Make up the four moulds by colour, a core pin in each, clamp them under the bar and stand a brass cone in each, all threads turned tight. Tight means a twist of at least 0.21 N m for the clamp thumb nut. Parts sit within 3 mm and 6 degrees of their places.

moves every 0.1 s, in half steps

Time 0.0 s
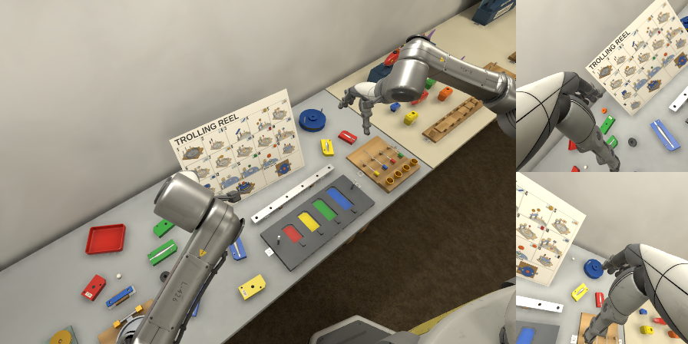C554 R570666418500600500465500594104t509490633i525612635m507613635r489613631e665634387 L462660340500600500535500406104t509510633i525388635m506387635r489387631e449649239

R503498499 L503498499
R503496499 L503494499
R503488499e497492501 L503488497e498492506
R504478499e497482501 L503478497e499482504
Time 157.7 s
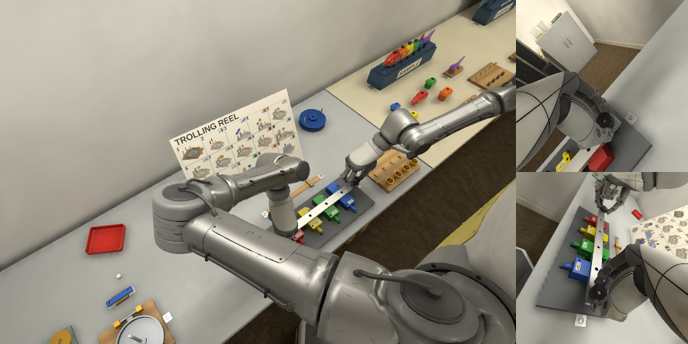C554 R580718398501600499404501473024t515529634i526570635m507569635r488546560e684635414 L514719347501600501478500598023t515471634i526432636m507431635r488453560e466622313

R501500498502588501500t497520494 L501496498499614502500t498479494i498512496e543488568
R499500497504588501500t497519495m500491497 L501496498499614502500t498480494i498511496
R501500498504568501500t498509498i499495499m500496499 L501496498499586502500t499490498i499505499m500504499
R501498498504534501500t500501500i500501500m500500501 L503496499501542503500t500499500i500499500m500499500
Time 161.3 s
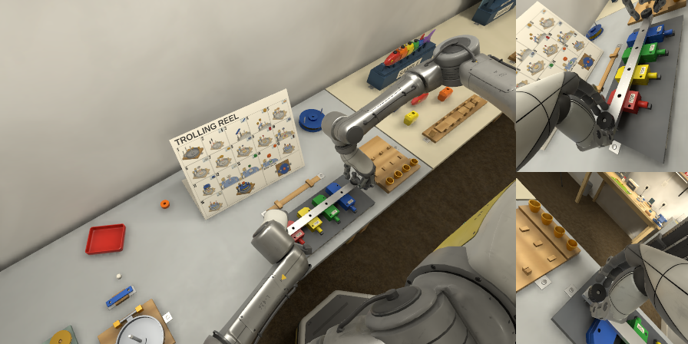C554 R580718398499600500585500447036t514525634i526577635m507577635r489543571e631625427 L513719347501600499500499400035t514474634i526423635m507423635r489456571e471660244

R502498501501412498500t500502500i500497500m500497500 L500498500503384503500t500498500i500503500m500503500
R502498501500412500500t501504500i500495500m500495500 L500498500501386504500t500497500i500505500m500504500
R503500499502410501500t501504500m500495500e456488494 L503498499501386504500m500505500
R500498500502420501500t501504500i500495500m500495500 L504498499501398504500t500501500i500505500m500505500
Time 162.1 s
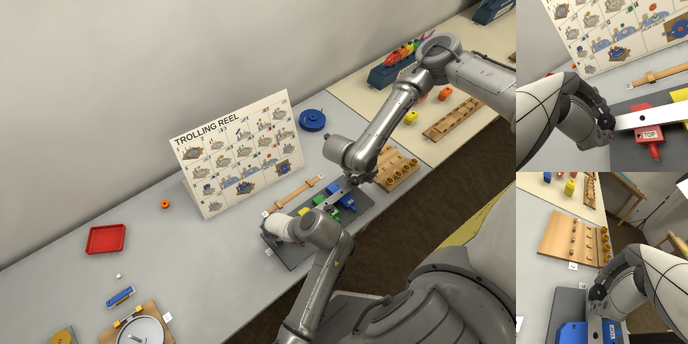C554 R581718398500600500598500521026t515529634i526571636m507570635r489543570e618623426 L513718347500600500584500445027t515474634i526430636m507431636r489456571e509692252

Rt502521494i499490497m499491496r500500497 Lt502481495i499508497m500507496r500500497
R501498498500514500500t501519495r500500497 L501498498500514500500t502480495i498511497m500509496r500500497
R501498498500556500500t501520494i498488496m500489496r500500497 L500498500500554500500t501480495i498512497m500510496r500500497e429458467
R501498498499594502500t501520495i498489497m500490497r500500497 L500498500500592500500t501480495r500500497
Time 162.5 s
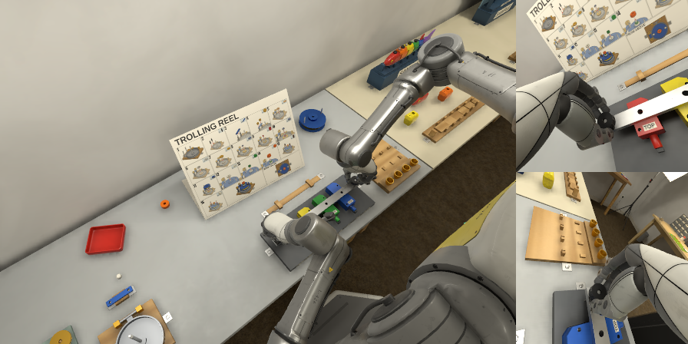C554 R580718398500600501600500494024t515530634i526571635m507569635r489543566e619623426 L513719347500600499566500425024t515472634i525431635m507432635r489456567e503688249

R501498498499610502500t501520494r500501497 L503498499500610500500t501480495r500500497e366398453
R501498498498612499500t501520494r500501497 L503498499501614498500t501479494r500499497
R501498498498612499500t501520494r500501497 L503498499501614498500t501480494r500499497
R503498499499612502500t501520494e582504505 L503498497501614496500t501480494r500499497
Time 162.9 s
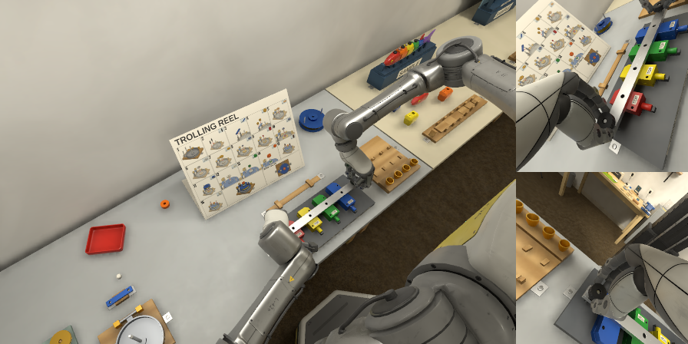C554 R580718398501600500562500421024t515530634i526571635m506569635r489545562e633626427 L513719347498600499488499401024t515472634i525431635m507432635r489455563e475665243

R503498499499612502500t501520494r500501498 L503498497501614496500t501480494
R503498497499608502500t501520494 L503500497501610496500t501480494r500499498
R503498497499600502500t501520494r500502499e588494495 L501498496499600497500t501480495
R501498496499592502500t501521494 L499498496499592497500t501479494i499510497r500498499
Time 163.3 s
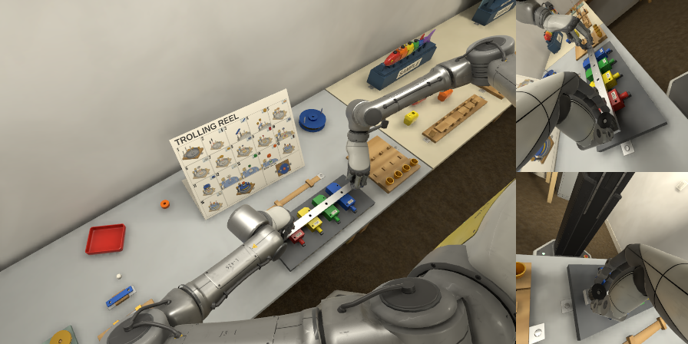C554 R580718398501600500488500401024t515529634i526570635m506568635r489546560e652625427 L514719347499600500422499438024t515472634i525431635m507432635r489454561e456634261

R501500496499590502500t501521494m500492497 L499500496498590499500t501480495m499509497e479396632
R501500496501590503500t501521494 L499498496498590499500t501480494
R501500496501590503500t501521494 L499498496498592499500t501481494
R501500496501590503500t501521494e582530465 L499498496498594499500t501481494i498512496
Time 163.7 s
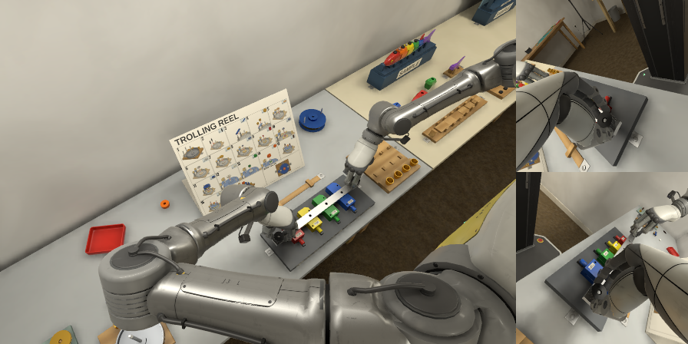C554 R580719398501600500428501430024t515529634i526570635m507568635r489547560e669624424 L514719347500600501400500500024t515471634i526430636m506431635r489453560e454620283

R500500494501590503500t501521494e595568444 L499498496498594499500t501481495
R500500494501596503500t501521494 L501498496497600501500t500482495
R500500494501602503500t501521494 L499500496497606501500t500481495
R498500493503608503500t501521494 L499500496497608501500t500481494e543502596
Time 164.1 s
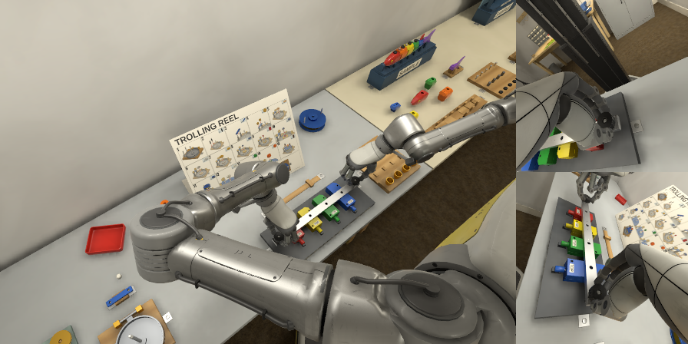C554 R580719398501600499400501496024t515529634i526570635m507568635r489547560e688642409 L514719347501600501427500569024t515471634i526431635m506432635r489453560e460622301

R498500493504612501500t501521494 L497498495499610502500t500480494
R497498495504614501500t501521494 L497500495499612502500t500480494i498511497e547494584
R497498495504614501500t501522493 L497500497499612504500t500480494
R497500495504614499500t501521494 L497498497499612504500t500480494
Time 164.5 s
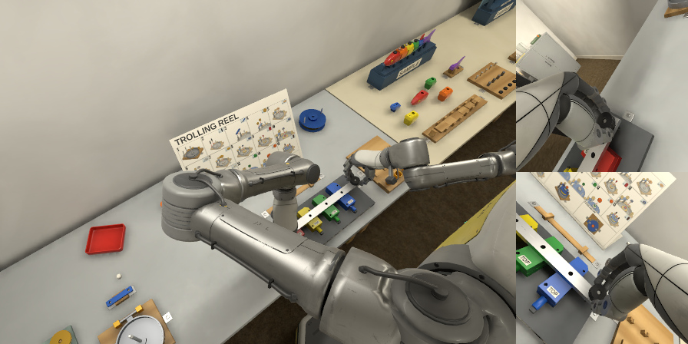C554 R581719398499600499430501572024t515529634i526570635m507568635r489547560e689673382 L514719347500600500502500600024t515472634i526431635m506432635r489453560e469621318

R497498495503612499500t501519494i498491497m500493497 L497498497499610502500t500482495i499510497m500508497e535486553
R497498495503580499500t500509498i499496499m500497499 L498500499500580500500t500491498i500504499m500504499
R497498495503538497500t500499500i501500500m500499500 L498498499500536500500t500499500i500499500m500499500
Ri500501500m500501500 Lt500501500
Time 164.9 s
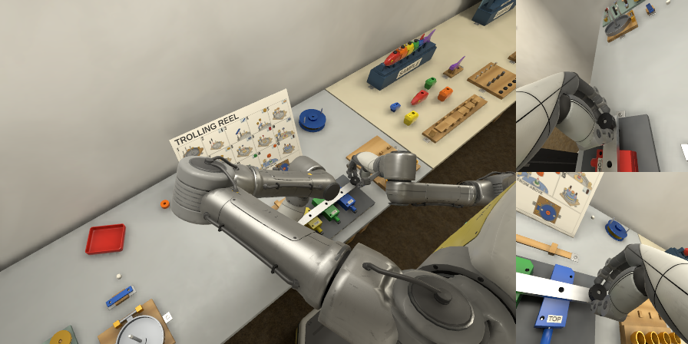C554 R581719398499600499471501596026t515527634i526571636m507569635r489547560e674689365 L513719347500600500548500587026t515474634i526431636m506431635r489453560e474619325

Rt500499500 Li500499500m500499500
Ri499501500m500501500 Li500499500m500499500
Rt500499500i500502500m500502500 Lt500501500i500498500m500498500
Rt499495500i500506500m500507500r500499502 Lt499505500i500493500m500493500r500501502
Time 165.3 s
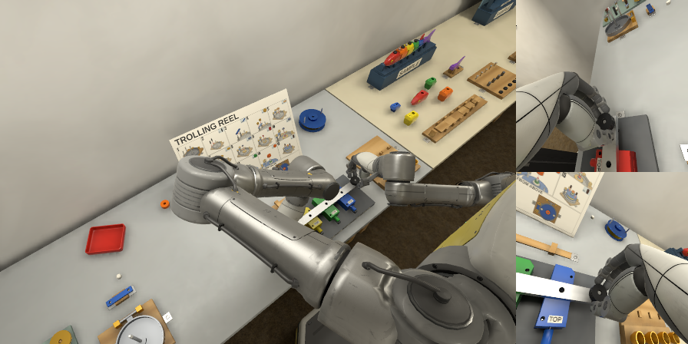C554 R581719398500600500471500596030t515526634i526573635m507571635r489547560e673689365 L513719347500600500548500588030t514475634i526429636m506429635r489453560e474619325

Rt499494500i500506500m500510500r500498505 Lt499506500i500492500m500490500r500502505
Rt499497500i500505500m500507500r500499506 Lt499503500m500493500r500501506
R501498498500482500500r500499506 L503500497500482500500t500499500m500498500r500501506
R499498497500440500500t500501500m500499500r500499505 L503500497500440500500r500501505
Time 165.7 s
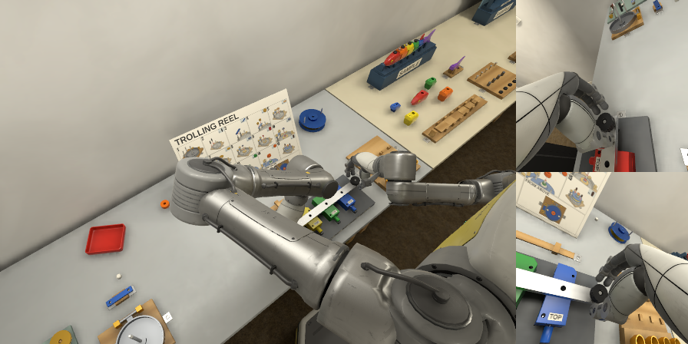C554 R580719398500600500461500592041t514522634i526579635m507579635r489545568e675689366 L514719347500600500538500593040t514478634i526421636m506421635r489455567e473619324

R500498500500404500500m500499500r500498504e588410593 L501498498500404500500r500502504
R500498500499390502500 L501498498500390500500r500501503
R501498498499386502500 L501500498500388500500e463510440
R501496496499386502500r500500501 L499500497501386498500r500500501
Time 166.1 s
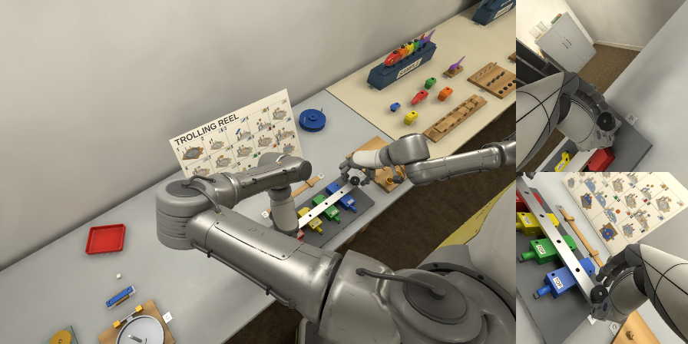C554 R580719398501600501406501535040t514522634i526579635m507579635r489543571e690667388 L514719347499600500459500591039t514477634i526421636m506422635r489456571e467622314

R501496496497388501500 L499498497501386498500e457504419
R501496498496388501500 L499498497501388498500
R502494501497394501500 L499498497501394498500
R503492505497402501500 L497500497503398499500e467494412
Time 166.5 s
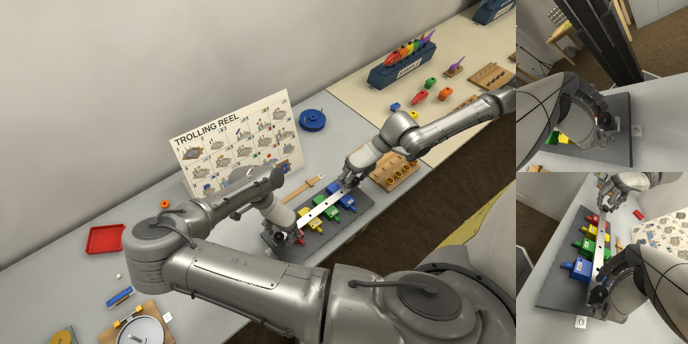C554 R580719397500600501410501456040t514522634i526579635m507579635r489543571e684636414 L514719347499600499406500533039t514477634i526421636m506422635r489456571e458622296

R501494503498406499500 L499500496503402499500
R502494501498406499500e400446550 L499498496503406499500
R501494496498404499500 L499498496502406501500
R499494496496404499500 L503498497503406499500e493538397
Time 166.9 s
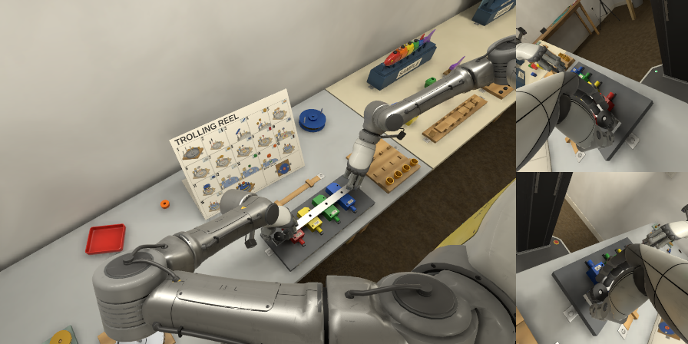C554 R581719398499600501459501409040t514522634i526579635m507579635r489543571e665623425 L513719348498600499407498464039t514477634i526421636m506422635r489456571e453620280

R499494497499404497500 L506498496503406497500
R499496496499402497500 L504500495503404499500e534622366
R499496497501396498500 L503498497504398501500
R501498498501390498500t500502500i500498500m500498500e392506503 L501498498504390501500t500498500i500502500m501502500
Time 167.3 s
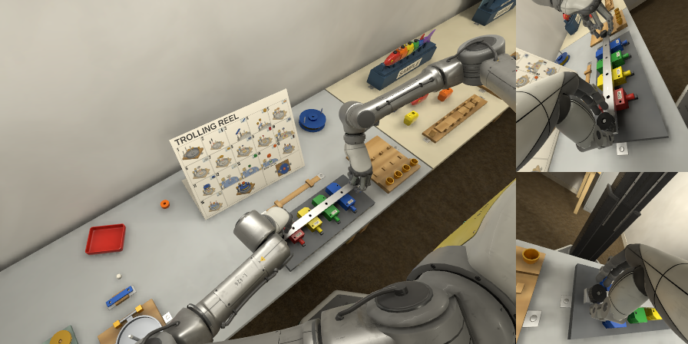C554 R580719397499600500532500405040t514522634i526579635m507578635r489543571e647625428 L514719347500600498455498411039t514477634i526421636m506422635r489456571e460643254

R502498501501388498500t500504500 L499498497504386501500t500496500
R502498501501386498500t501510498i499495499m500496499r500500497 L501500498503386503500t501491498i499505499m500504498r500500498
R502498501503386499500t500502500i500497500m500498500r500501500e415498492 L503500499503384503500t500498500i500503500m500503500r500501500
R502498501503386499500t500499500i500496500m500496500r500500501 L503498499501384503500i500505500m500504500r500500501
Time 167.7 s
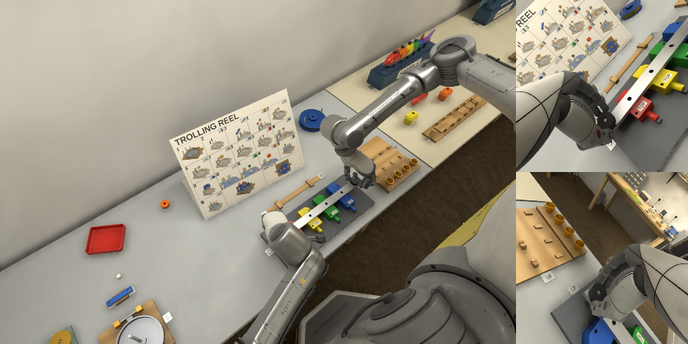C554 R580719398499600499592501461031t515527634i525574635m507575635r489544570e628625427 L513719347502600500537499407031t515473634i526426635m507426635r489457571e483673242

R502498501503386499500i500497501m500496501 L503498499501386504500t500502501m500503501r500500501e635610550
R500500500503394499500i500495500m500495500 L503498499499394504500i500505500m500505500
R500498500503434499500t500499500i500495500m500495500 L503498499499432504500i500505500m500505500
R500498500503474499500i500499500m500495500 L504498499i500505500m500505500
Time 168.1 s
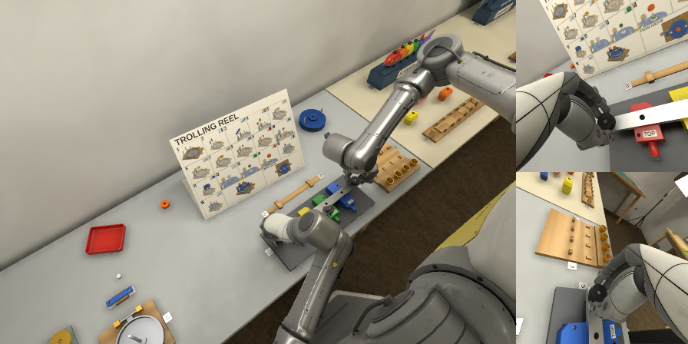C554 R581719398500600500598500520028t514525634i526570636m506570636r489543572e619623426 L513719347501600500584499445028t514475635i526430636m507431635r489457572e508691251

Rt500507499i500496499m500498499r500500499 Li500499500m500505500
R497498497500500500500t501515497i499493498m500495497r500500497 Lt501492499i499503499m500502499r500500499
R499498497t502521494i499489496m500491495 Lt502484496i499507497m499505497r500500497
R501498498500508500500t501518495m500490496r500500497 L503498499500508500500t502479495i499510497m499508496r500500497
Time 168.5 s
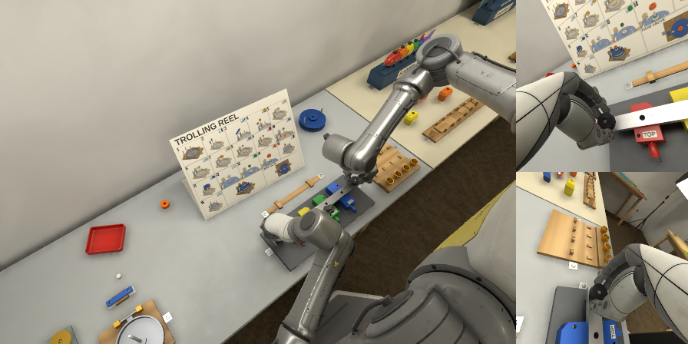C554 R581719398500600500598500520024t515529633i526570635m507569635r489543569e619623426 L513719347500600500583500445025t515472634i526431635m507432635r489457569e508691252

R501498498500546500500t501519495i498487496m500488496r500500497e510500501 L501498498500546500500t501485496i499508498m500507497r500500497e440466470
R501498498500588500500t501513497i498491498m500492497r500500497 L500498500500588500500t501485496i499509498r500500497
R499498497500608500500t501514497r500500497 L503498499500608500500t501483495i498510497m500507497r500500497e369402450
R499498497500612500500t501516496i498490498m499491497r500501497 L503498499501612498500t501481495i498510497m499508497r500500497
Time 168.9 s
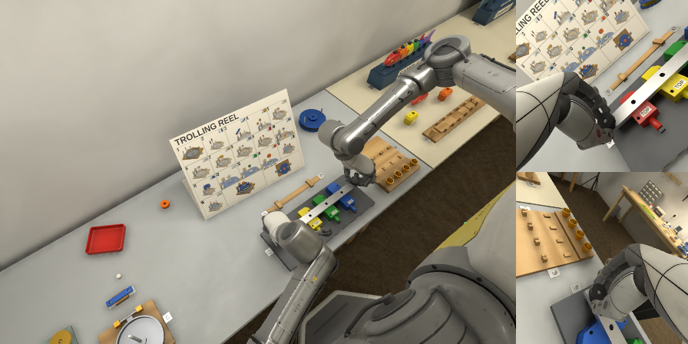C554 R580719398500600500591500458024t515529634i526570636m507569635r489543565e624625427 L513719347499600499534500406024t515472634i526431635m507432635r489457566e490679244

R501498498499612502500t501519495i498488497m499490496r500501497 L503498499501612498500t501479494i498512496m499509496r500499497
R501498498499612502500t501519495i498487496m499489496r500501497e578502506 L503498497501614496500t501478494r500499497e376360521
R501500498499612502500t501520494i498488496 L503498497501614496500t501478494r500499497
R501500498499610502500t501520494r500501498 L503498497499612496500t501478494m500509497
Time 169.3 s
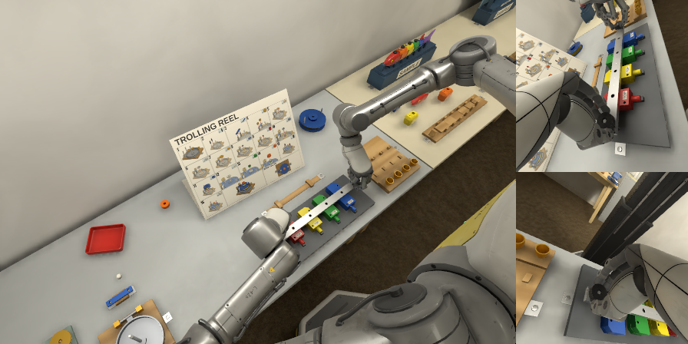C554 R580719398501600501529501404024t515529634i526569636m506568635r489545562e641625428 L514719348499600500452499412023t515472634i526432635m506433634r489455562e464651248

R501498498499602502500t501520494e590496495 L501498496499602497500t501478494r500499498
R501498498499592502500t502520494m500491496r500502499 L501498496499590497500t501478494
R501498498499586502500t502521494 L499498496499586497500t501479494r500498499e475388631
R501498498499586502500t501518495i498491497m500492497 L497500495498588499500t501479494
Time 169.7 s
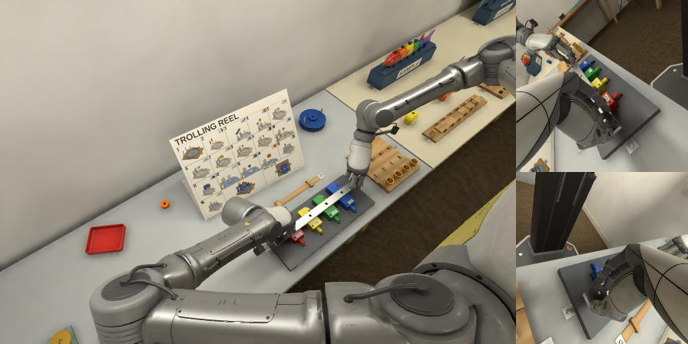C554 R580719398501600500461501408024t515528634i526569635m507568635r489547560e659624426 L514719347500600501408500462023t515471634i526431635m506432635r489454560e453623273

R500500500501590503500t501520495i498490497 L499498496498590499500t500479494
R501500498501590503500t502521494m499491496 L499498496498592499500t500480494i498514496m500510496
R499500496499588502500t501520494i498489496e589554453 L499498496497592501500t500480494
R499500496499592502500t501520494 L499498496497594501500t500480494
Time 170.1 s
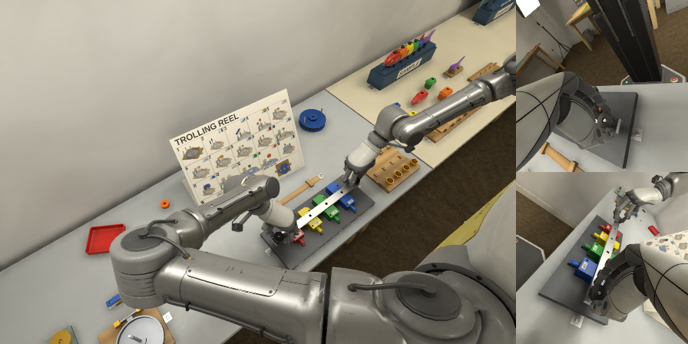C554 R580719398501600499412501452024t515528634i526568635m506568635r489547560e677628420 L514719347500600501404500529023t515471634i527431635m506432635r489453560e456620291

R499500496502598501500t502521494m500491497 L499500496497600501500t500480494i497513496e535506593
R499500496504604501500t502521494i498490497 L499500496497606501500t500480494
R499498496504610501500t502521494 L497498495499610502500t500480494
R499500496504614501500t502521494 L497498495499612502500t500480494e547498584
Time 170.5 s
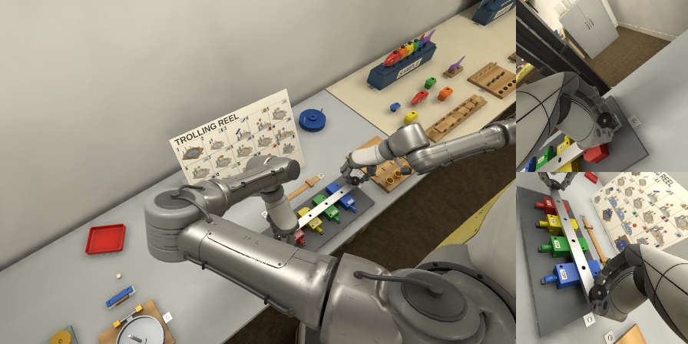C554 R580719398501600498404501528024t515528634i526569635m507568635r489547560e691654399 L514719347501600501454500589024t515472634i526431635m506432635r489453560e463622309

R499500497504616501500t502521494 L497500497499612502500t500480494
R499500497504616499500t502521494 L497500497501612503500t500479494e543486568
R499500497503614499500t502521494 L497498497501612503500t499479494
R499498496503596499500t501513497i499494498m500495498 L496498499499594502500t499487497i499507498m500506498
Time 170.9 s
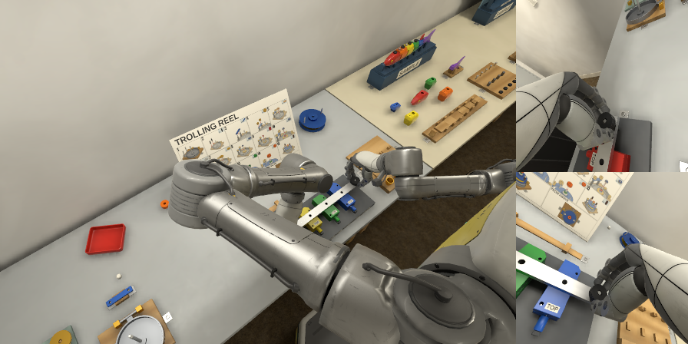C554 R580719398498600499457500590024t515528634i526569635m507568635r489547560e681683372 L514719347500600500535500594024t515472634i525431635m506433635r489453560e472619323

R499498496503554497500t500502500i500499500m500499500 L498498499499552502500t500497500i500501500m500501500
R497500495501520496500t500499500i500501500m500501500 Lt500500499i500499500m500499500
Lt500500499i500499500
Rt500500499i500501500m500501500 Li500499500m500499500
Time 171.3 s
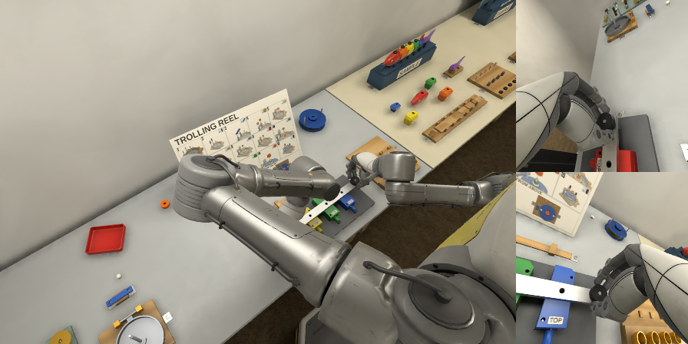C554 R580719398499600499472500596028t515526634i526570635m507570636r489547560e674689365 L513719347500600500548500588028t515474634i526430636m506431635r489453560e474618326

Rt500499500i500501500 Lt500501500i500499500m500499500
Rt499496500i500504500m500504500 Lt499503500i500496500m500496500
Rt499494500i500508500m500510499r500498504 Lt499506500i500492499m500490499r500502504
R501498498t499496500r500499505 L501500498t499504500m501490499r500501505
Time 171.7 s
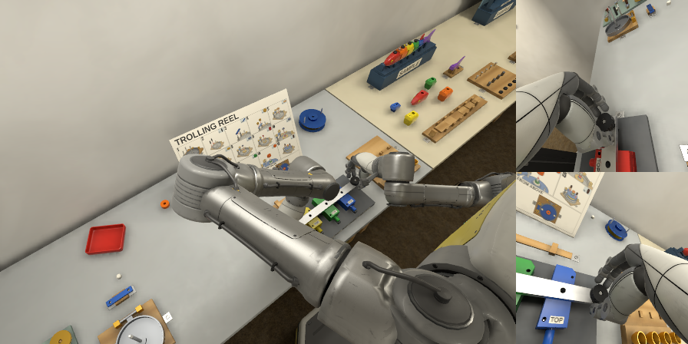C554 R580719398500600500471500596039t514522634i526576636m507577635r489546563e673689365 L513719347500600500547500588038t514478634i526424635m506424635r489454562e474618325

R501498498500498500500t500499500m500505500r500499506 Lt500501500i500496500m501495500r500501506
R501498498502466501500t500502500m500500501r500499506 L501500496500468500500t500498501r500501506
R501498498502422501500i499500500e574434576 L501498496500422500500t500498500r500501505
R503498499500396500500m500499500r500499504 L503498499501394498500t500499500r500502504e470512457
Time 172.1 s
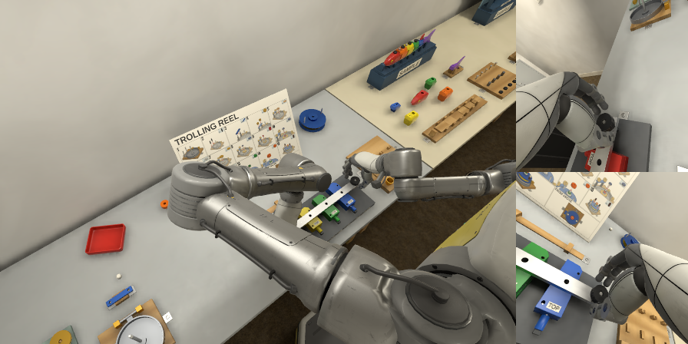C554 R580719398500600501438500579040t514523634i526578636m507579636r489544569e681683372 L513719347500600500512500599040t514477634i526421635m507421635r489456570e472619323

R503498499498388499500r500499502 L503498499501388498500r500501502
R501496498497386501500 L501498498501388498500
R499496496497386501500 L499500497501386498500e458506428
R499496496497388501500 L499500497501388498500
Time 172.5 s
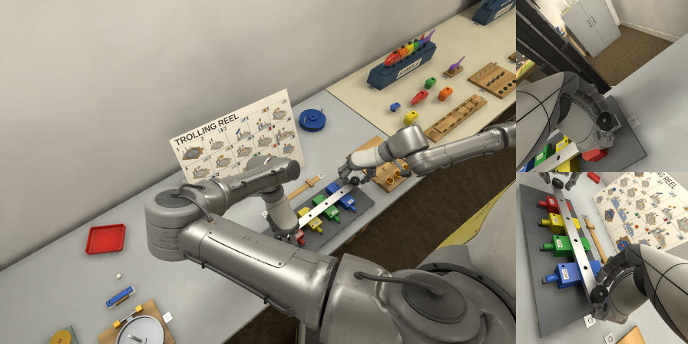C554 R580720397501600501400501506039t514523634i525578636m507579635r489543571e691656397 L514719347499600500434500575040t514477634i526421635m507421635r489457571e464621309

R503496499497390501500 L499498497501390498500
R503494503497396501500 L499498497501394498500
R503494505497402501500 L499498496503400499500e470492417
R501494503498406499500e395416565 L499498496503404499500
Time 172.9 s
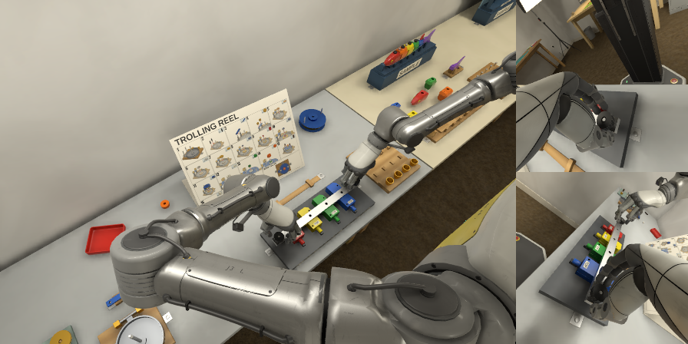C554 R580720398500600501424501436039t514523634i525578636m507579635r489543571e676627420 L513719347499600499400499509040t514477634i526421635m507421635r489457571e456621291

R500492500498408499500 L501498498503408499500
R499492496498408499500 L501500496503410499500e486508420
R499494496499408497500 L503498497503410499500e497554392
R499496496499408497500 L506498496503410499500
